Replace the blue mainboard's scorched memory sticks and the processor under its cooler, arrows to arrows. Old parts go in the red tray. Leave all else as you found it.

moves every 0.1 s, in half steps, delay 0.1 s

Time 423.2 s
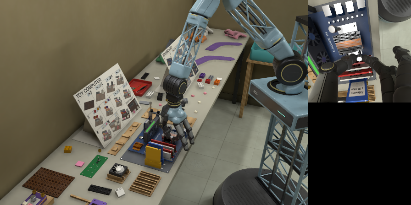C531 R525742575499600501572502430011t500481675i530595676m500515678r470601674e572574613

R497500500501526498500
hold
R502500501
R502500501
Rt500503499m500494498
R502500501500500500500t500501500m500499500
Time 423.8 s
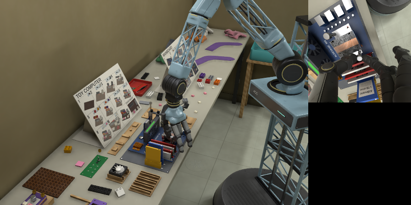C531 R524742575500600502563502423011t500482675i530595676m500516678r470601674e572573611

Rt500499500m500501500
hold
Rt500498500m500501500
R502500501
R502496501t500494500m500504499
R502490501t500494500
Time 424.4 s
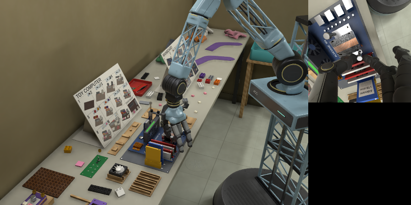C531 R524741575499600502563502422014t500481675i530595676m500518679r470601674e572573611

R502484501t500494500m500503500
R500476500t500498500i500515492m500502500r500512493
R495464514500498500500i500517491r500514491
R489448542500494500500i500519488m500501500r500511492
R481444568500490500500i500516489r500512490
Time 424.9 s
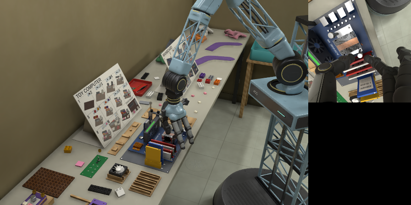C531 R524736576499600502564502423024t500475675i530606671m500522678r470611668e575570613

R477452588498486499500i500512491r500514489
R471468598498486499500i500507494
R469482607500484500500i500503497
R469494607500484500500i500504497
R469500607500484500500r500503497
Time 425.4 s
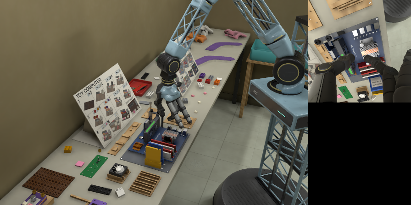C531 R518725600499600501573501431024t500475675i530621660m500522678r470622659e584567631

R469500607500484500500i500503497
R471500608500484500500
R471500608500484500500r500504497
R469502607500484500500
R469502607500484500500r500502498
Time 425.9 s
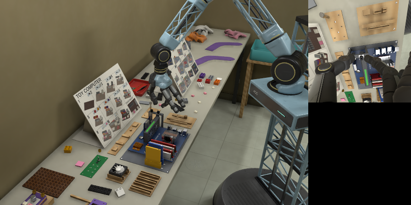C531 R509725632500600500583500445024t500475675i530625657m500522678r470624658e587574654

R469506607500484500500
R472518604500486500500
R472538597500486500500
R476556585502488501500
R481566568502490501500
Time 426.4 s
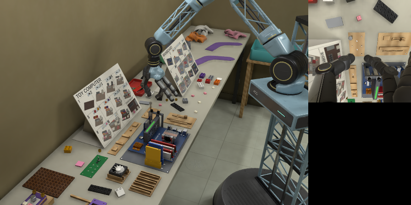C531 R501731660501600499591499458024t500475675i530625657m500522678r470625657e586586670

R487560543502494501500
R496540519
R499518502
R500504497
hold
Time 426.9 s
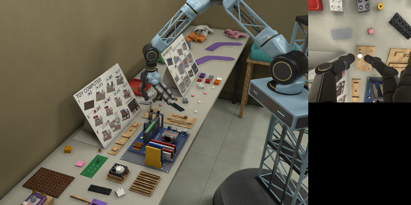C531 R499742668500600500592500461024t500475675i530625657m500522678r470625657e583594674

hold
hold
R500500500
hold
R500508500
R501518498
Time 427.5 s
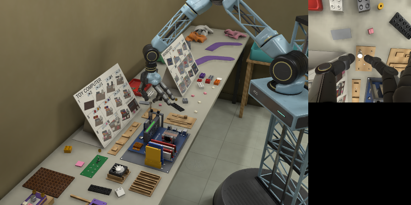C531 R499742668500600500592500461024t500475675i530625657m500522678r470625657e583593674

R501524498500498500500
R501522498
R501514498
hold
hold
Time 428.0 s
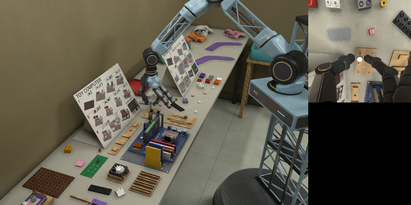C531 R499747668500600500592500462024t500475675i530625657m500522678r470625657e581596675

R500498500
Rm500499500
Rt500503500m500496500
hold
Rt500503501m500495500
Rt500503501m500495500
Rt500504500m500495500
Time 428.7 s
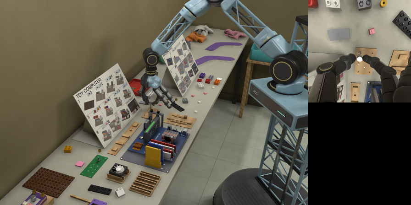C531 R499747668500600500592500462015t500478676i530625657m500517678r470625657e581596675

Rt500505500m500495500
Rt500502499m500498499
Rt500504499i500496503m500493497r500496503
Rt500506497i500493506m500488495r500493506
Rt500507497i500492506m500488495r500493506
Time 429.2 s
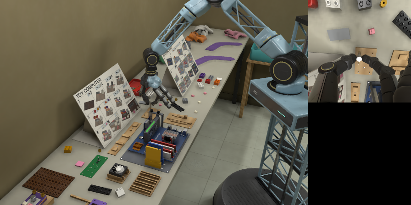C531 R499747668500600500592500462012t500480676i530622659m500515678r470622659e581596674

R500498500t500508497i500492506m500488495r500492506
Ri500492506r500492506
Ri500492505r500492506
Ri500492505r500492505
R500496500i500492505r500492505
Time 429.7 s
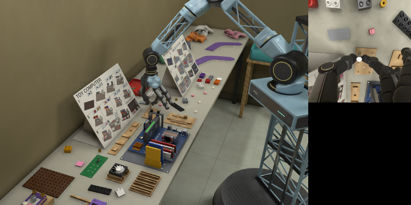C531 R499747668500600500592500462011t500481675i530610668m500515678r470611668e581596675

R500490500i500492505r500492505
R500480500i500492505r500492505
R501472496i500491504r500494503
R513466472500498500500
R527464445500494500500
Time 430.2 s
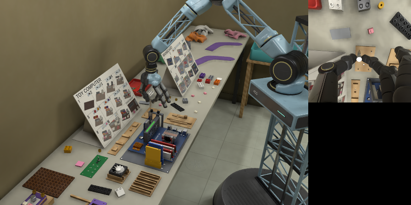C531 R500741666500600500593500462011t500481675i530596675m500515678r470598675e583592673

R534460425500490500500i500499501r500497501e520454473
R537456418500490500500
R540456417498490499500
R541456413498488499500
R541460413498490499500
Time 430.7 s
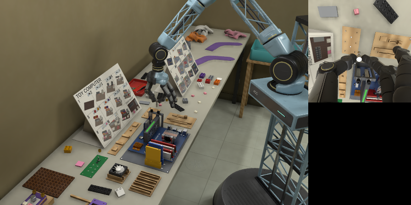C531 R510730644499600500596501471011t500481675i530595676m500515678r470596676e589578663

R541466413498490499500
R542486411498488499500
R543506410500488497500
R542520409500488497500
R543526410500490500500
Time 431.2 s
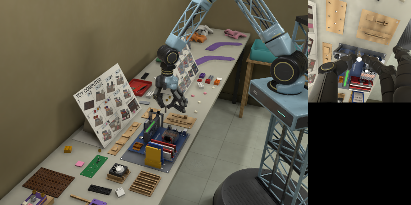C531 R521728619500600501598500482011t500481675i530595676m500515678r470596676e589570651

R542528411500490500500
R542528411498488499500
R539526419498488499500
R535522431500492500500
R520518457500496500500
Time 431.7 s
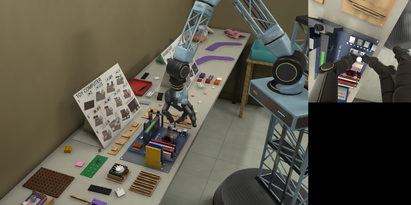C531 R531734599500600501600500490011t500481675i530595676m500515678r470596676e584570640

R508518483
R500512500
hold
hold
hold
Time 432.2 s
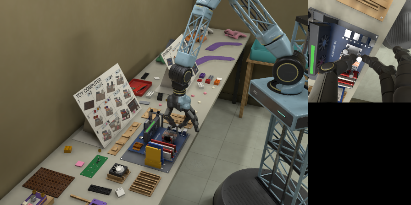C531 R533737595500600501600500491011t500481675i530595676m500515678r470596676e580571635

hold
R501504498498500499500
R501508498498500496500
R502510501
R502512501
R503512500
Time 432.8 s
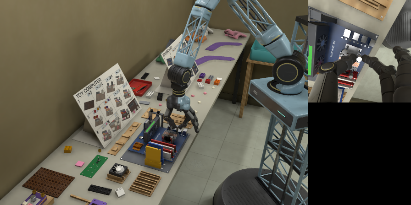C531 R533739595502600500600498491011t500481675i530595676m500515678r470596676e578573637

R500512500
R500510500
hold
hold
R500500500
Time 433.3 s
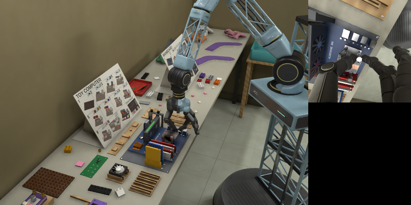C531 R533742595502600500600498491011t500481675i530595676m500515678r470596676e577574636

hold
R500500500500504500500
R500500500500526500500
R500500500500550500500
R500500500500562500500
R500500500501566498500
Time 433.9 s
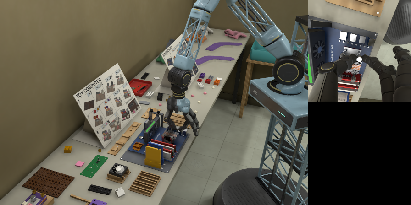C531 R533742595502600499596498473011t500481675i530595676m500515678r470596676e577573633

R498500499501566498500
R498500499500564500500
R500500500502562501500
R499500502502558501500
R499500502500536500500
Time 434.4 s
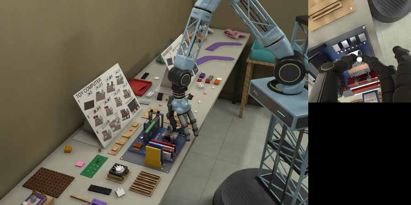C531 R533742594501600499558498419011t500481675i530595676m500515678r470596676e578570622

R499500502500512500500
R497500500500502500500
R498500499
Rt500504499m500490497r500499500
Rt500501500m500497499
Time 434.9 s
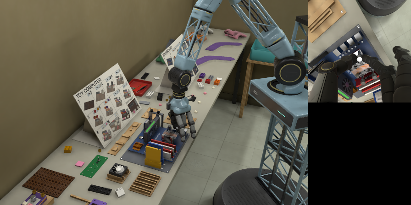C531 R533742595501600498548498412011t500481675i530595676m500515678r470596676e578570622

Rt500499500m500501500r500501500
Rr500501500
Rt500499500m500501500
Rm500501500
R500498500t500497500m500504500
R500494500t500493500i500510495m500510500r500509495
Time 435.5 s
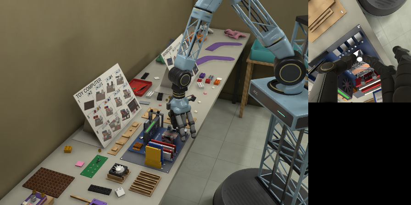C531 R533742595501600498549498413015t500479676i530595676m500517678r470596676e578569622

R500488500t500490500i500517491m500514500r500517490
R500478500t500488500i500520488m500513500r500517490
R498470496500498500500t500487500i500516489m500511500r500515490
R486464479500484500500t500491500i500512490r500512491
R473462460500466500500t500495500i500509493m500503500r500510492
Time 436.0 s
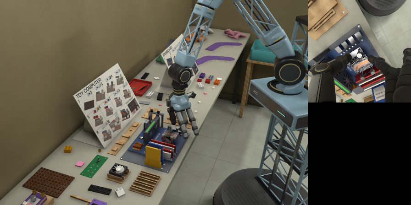C531 R532736594501600498551498414046t500465676i530617663m500534678r470616664e581567623

R464472448500456500500
R459486441502452501500
R459500439502452501500i500501499
R459510439502452501500
R464526445500456500500
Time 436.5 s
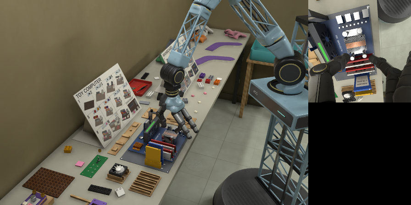C531 R521732577501600500584499446050t500462676i530624657m500535678r470624657e576571621

R471540456499464502500
R483546472499480502500
R494540491
R500522500
hold
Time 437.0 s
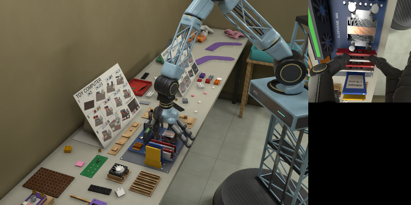C531 R517742571501600500592499461050t500462676i530625657m500535678r470624657e567580619

R502500501
hold
R504500501
R527498498
R545500497
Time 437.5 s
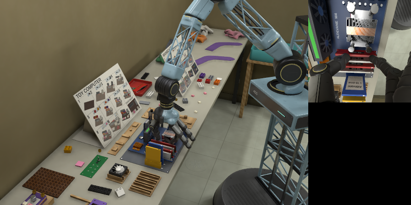C531 R519742571500600500592500461050t500462676i530625657m500535678r470624657e568579618

R527500508
R499498522
R487500528
R490500530
R499500534
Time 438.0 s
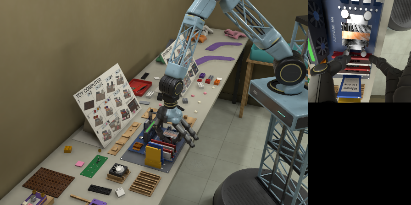C531 R520742573500600499593500463051t500461676i530625657m500535678r470624657e569578620

R507500538
R500500527
R487502510t500506499
R481502496t500505499
R482500487502500501500t500502500m500496500
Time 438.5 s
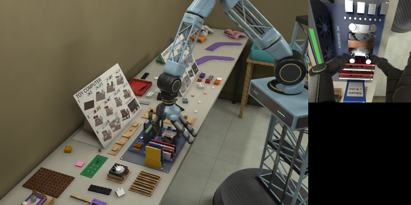C531 R519742579501600500592499461057t500462676i530625657m500542678r470624657e569578623

R480500487m500492499
R476500492m500489499
R470500497m500486499
R474502495m500483498
R518502479m500480497
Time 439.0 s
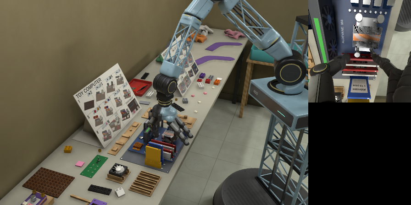C531 R514741576500600500592500461060t500462676i530625657m500545679r470624657e567580622

R565500467m500484497
R554496481m500496499
R513498510m500505501
R487502528m500508502
R489502532t500498500
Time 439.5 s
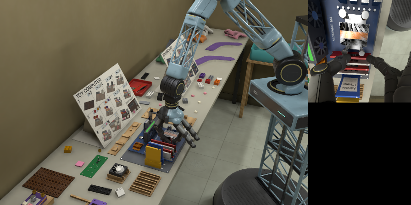C531 R522742572499600500593501462042t500465676i530625657m500530677r470624657e569577617

R499502534
R505502536t500498500m500502500
R500502527t500503500
R488502513t500506500
R481502498t500506499
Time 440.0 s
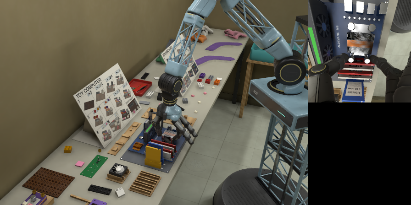C531 R520742579500600500592500462056t500459676i530625657m500538678r470624657e570577622

R481500488t500503499m500496499
R480500487t500501500m500492499
R476500492m500489499
R470500497m500487499
R471500496m500484498
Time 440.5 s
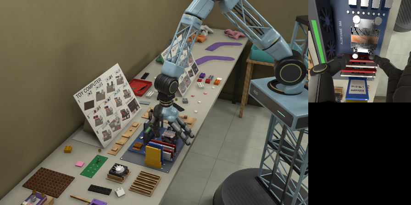C531 R515742576500600500592500462060t500463676i530625657m500546679r470624657e567580622

R518502479m500481498
R567500465m500485498
R554496481m500495499
R512498511m500505501
R487502528m500508501
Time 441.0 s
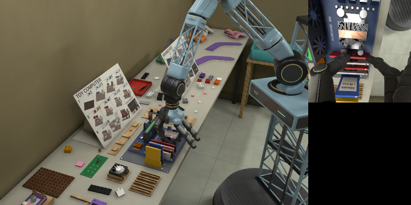C531 R523741571499600500592501462041t500463676i530625657m500527677r470624657e569577616

R490502530t500497500
R498502536
R503502540t500495500
R499502534
R488502516t500504500
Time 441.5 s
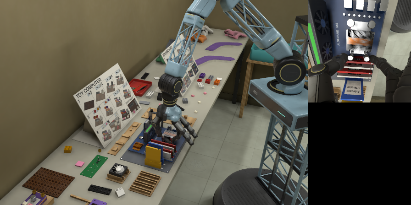C531 R520742578500600500593500462056t500458676i530625657m500537678r470624657e570577622

R481500498t500504500
R481500488t500503500
R480500487m500492500
R476500492m500489499
R470500497m500487499e487516510
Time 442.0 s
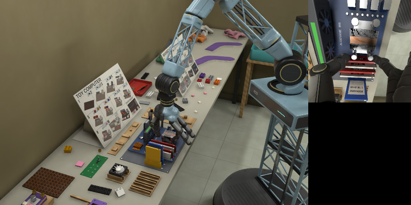C531 R517742577500600500592500462061t500462676i530625657m500545679r470624657e568579622

R471502496m500484498e488516506
R518502479m500481497
R567500465m500483497
R553496480m500499500
R510498510m500506501
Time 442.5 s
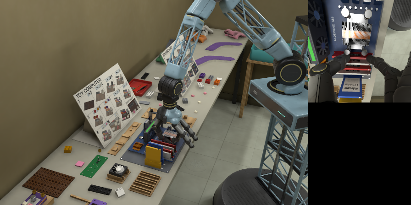C531 R523742571499600501592501461043t500462676i530625657m500528677r470624657e569577617

R487502528m500507501
R490500530
R499500534
R505502536t500498500m500502500
R500502530
